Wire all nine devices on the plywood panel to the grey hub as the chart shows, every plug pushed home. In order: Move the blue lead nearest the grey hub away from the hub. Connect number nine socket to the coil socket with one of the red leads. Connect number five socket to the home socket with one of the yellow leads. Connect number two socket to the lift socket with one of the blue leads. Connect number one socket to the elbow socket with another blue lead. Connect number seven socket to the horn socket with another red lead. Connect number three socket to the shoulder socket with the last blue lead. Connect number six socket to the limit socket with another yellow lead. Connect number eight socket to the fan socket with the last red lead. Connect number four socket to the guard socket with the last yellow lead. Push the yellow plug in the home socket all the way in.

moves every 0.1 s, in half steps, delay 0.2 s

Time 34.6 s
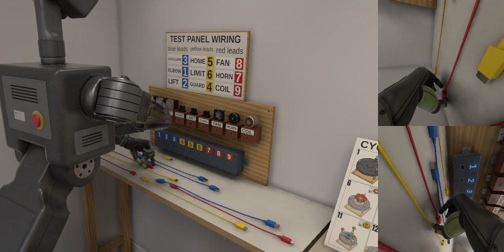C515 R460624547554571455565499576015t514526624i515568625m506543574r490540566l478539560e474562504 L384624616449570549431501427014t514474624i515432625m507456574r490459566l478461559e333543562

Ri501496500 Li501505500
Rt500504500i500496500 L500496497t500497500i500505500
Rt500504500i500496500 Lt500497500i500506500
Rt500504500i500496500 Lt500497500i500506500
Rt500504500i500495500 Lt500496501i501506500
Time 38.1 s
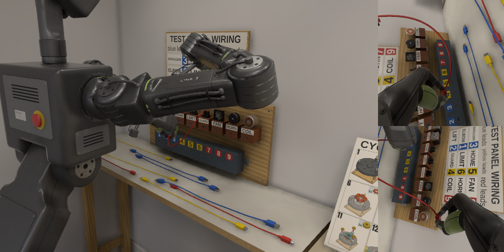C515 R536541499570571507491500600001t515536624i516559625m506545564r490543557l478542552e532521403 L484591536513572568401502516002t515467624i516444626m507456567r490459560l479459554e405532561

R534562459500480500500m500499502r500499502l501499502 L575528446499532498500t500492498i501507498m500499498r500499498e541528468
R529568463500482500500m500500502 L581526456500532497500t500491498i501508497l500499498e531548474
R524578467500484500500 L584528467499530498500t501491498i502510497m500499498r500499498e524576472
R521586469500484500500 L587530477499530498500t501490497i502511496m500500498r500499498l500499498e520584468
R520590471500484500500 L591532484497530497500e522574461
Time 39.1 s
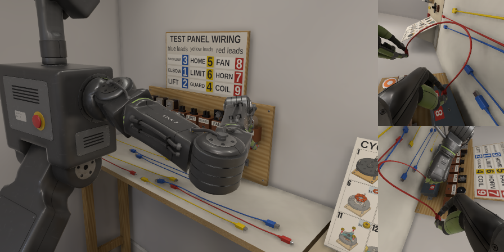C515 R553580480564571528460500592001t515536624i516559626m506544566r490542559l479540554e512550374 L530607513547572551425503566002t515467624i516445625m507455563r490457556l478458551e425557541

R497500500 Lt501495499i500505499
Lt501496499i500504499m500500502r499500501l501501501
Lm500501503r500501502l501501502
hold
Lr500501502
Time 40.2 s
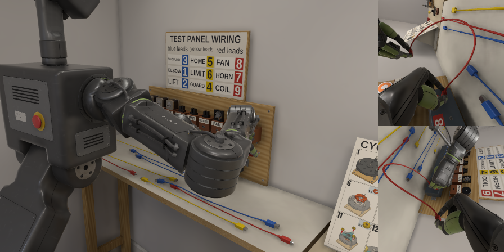C515 R553584479564571529458500591001t515536624i516559626m506544566r490542559l479540554e511550373 L533608513549572548428503569002t515467624i516444626m507456566r490459559l479459553e426558539

L497498497
hold
hold
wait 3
L494502499503502500500
L493508501e499512496
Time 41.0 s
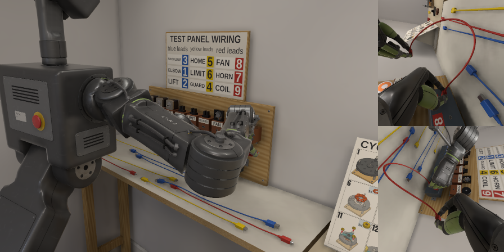C515 R553584479564571529458500591001t515536624i516559626m506544566r490542559l479540554e511550373 L533608513549572548428503569002t515467624i516444626m507456566r490459559l479459553e426559539

L498506501e500518490
L505502503e503514487
L508500504e505510488
L507500505e504510489
L504498505e502510490
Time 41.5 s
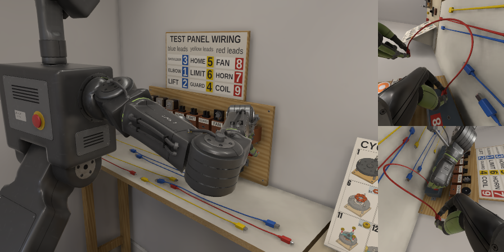C515 R553584479564571529458500591001t515536624i516559626m506544566r490542559l479540554e511550373 L533610514550572549428502570002t515467624i516444626m507456566r490459559l479459553e425561538

L501498507e502508493
L501498507t500494499i501506498m500500501e502504496
Lt500493498i501507497m499500500r500499499e500502497
Lt499492498i501508497m500499499r500499498l500500499
Lt499491497i501509497m500499498
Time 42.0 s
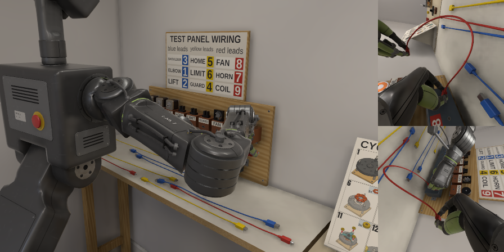C515 R553584479564571529458500591001t515536624i516559626m506544566r490542559l479540554e511550373 L535610514550572548428502570002t516467624i516444626m507456566r490459559l479459553e425564537

Lt500490497i502510497m500499498r500499498l500499498
Li502511496m500500498
Lt499490497
hold
hold
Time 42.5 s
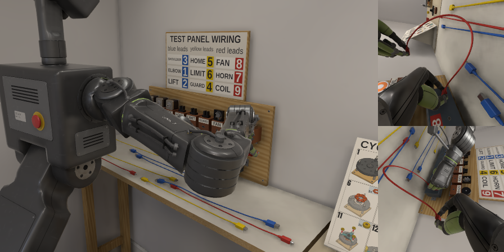C515 R553584479564571529458500591001t515536624i516559626m506544566r490542559l479540554e511550373 L535610515550572549428503570002t517466624i516444626m506455564r490457557l478458551e425564537

L499500508504506502500t499486495i502514494
L500500513506512501500t501474489i505526487m500500501r500500501l500501501
L503498516504508502500t503462479i508537476
L504498520504504502500t503462479r499500500e505496496
L505498519i508538476m500500499l500499499e503504495
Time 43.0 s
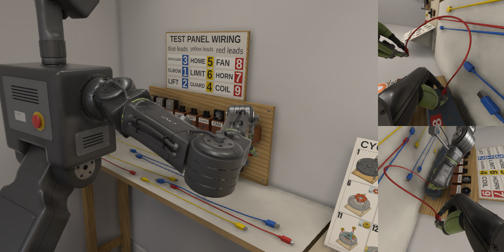C515 R553584479564571529458500591001t515536624i516559626m506544566r490542559l479540554e511550373 L535610515552571548432501573001t517466624i516445625m507455563r490457557l478458551e425562538

L505502522503500500500i508539475r500500499e503504495
L505502525501500502500t502464480e503500497
L503502526501500502500
L506504523503500500500
L511506522
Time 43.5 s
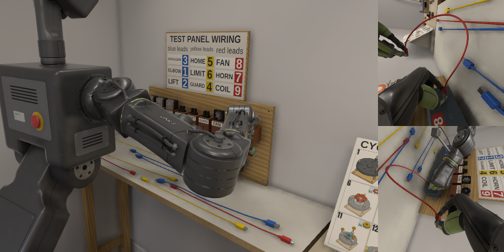C515 R552584478564571530458500591001t515536624i516559626m506544566r490542559l479540554e511550373 L535610516552572547434499575000t517463623i517443625m507455563r490457556l478458551e426563537

L511502519
L508496519t503464480
L507498518
R501500504 L504500517
L502500509500496497500
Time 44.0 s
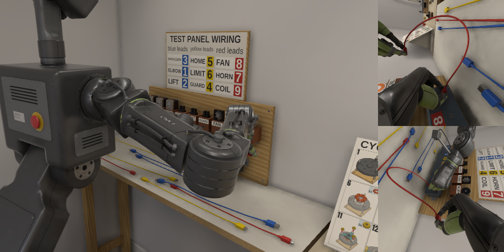C515 R552584479564571530458500591001t515536624i516559626m506544566r490542559l479540554e511550373 L536610517552572547434498575000t518463623i517443625m507455563r490457556l478458551e426562537

L498498501
Rt502504499 L498498501
hold
L500496503
hold
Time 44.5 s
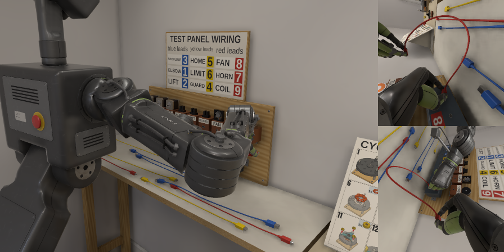C515 R553584479564571529458500591001t516536624i516559626m506544566r490542559l479540554e511550373 L536611517552571547433499574000t517463623i517444625m507455563r490457556l478458551e426563537

hold
Lt503472487i506532483
Lt501490497i502512496
Lt500501500i500499500
Lt500503500i500497500
Lt500504499i499495499
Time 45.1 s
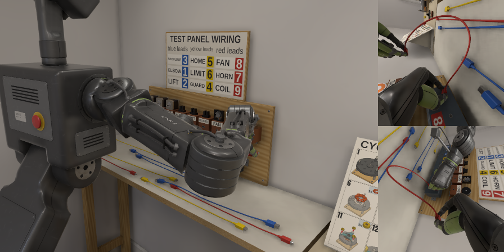C515 R553584479564571529458500591001t516536624i516559626m506544566r490542559l479540554e511550373 L536610516552571548433499574001t517465623i517443626m507455563r490457556l478458551e426563537

Lt499510500i499489499m500502503r500501502l501502502
Lt498508501m500503505r500502507l500501503
Li499494500m500501507r500502506l501502506
Rt500504499 L493494495t499501501m500500506r500501503l500501503
L479474484m500499506r500500502
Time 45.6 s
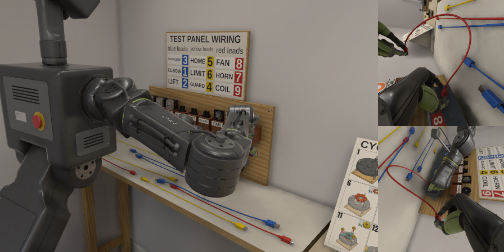C515 R553584479564571529458500591001t516536624i516559626m506544566r490542559l479540554e511550373 L536610517552571548433499574015t516474624i516432625m507458567r490459561l478459553e426563537

R496496501500498500500 L461454472499496498500i500501500r500500502l500500502
R491492510500494500500 L446448475500484500500
R487488521500488500500 L436452483500472500500r500500502
R486486527501484502500 L434456490500464500500r500500502l501500502
R487486529501482502500 L435458497500462500500e495494507
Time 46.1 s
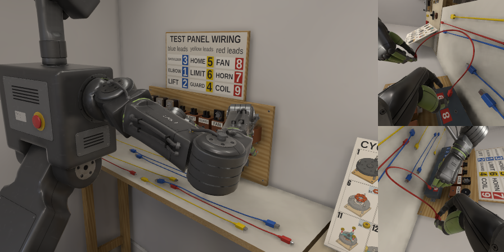C515 R552583481563571532455500589001t516536624i516559626m506544566r490542559l479540554e512549373 L527601512548571551427499569016t515475624i515431625m507457574r490460564l478461558e422564541

R489486527501482502500 L435460497500462500500e505478506
R490484529501482502500 L436462498502460499500e510478502
R489486530501482502500 L438462500502460499500e514490491
R490488529501484502500 L439460499501460502500e518488487
R491490530501484502500 L441462497500460503500e525468490
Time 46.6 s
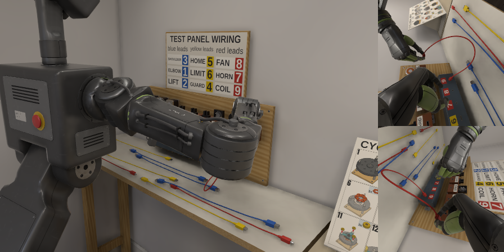C515 R549580489555572542441498581001t516536624i516559626m506544566r490542559l479540554e518545379 L509591511528571565408501539015t515475624i515432625m507457574r490459566l479461559e420562544

R491490530501484502500 L443462498501462502500e528450493
R493492529501486502500 L449466498501466502500e528448490
R495494525501488502500 L456472497501468502500e527456485
R496494517501492502500 L469482497501478502500e521468485
R495494509500494500500 L482488497501488502500e512476493
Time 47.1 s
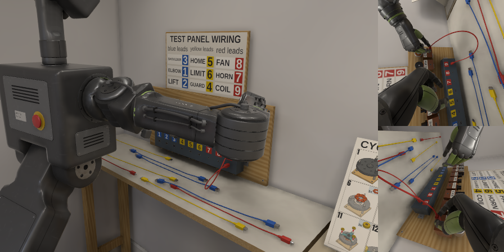C515 R547578498547572550430497571001t516536624i516559626m506544566r490542559l479540554e524540386 L493581511504571570400501506015t515475624i515432625m507457574r490459566l479461559e425554542

L490494498e509486492
L496496498500498500500
L497498500
Rt499504499
hold
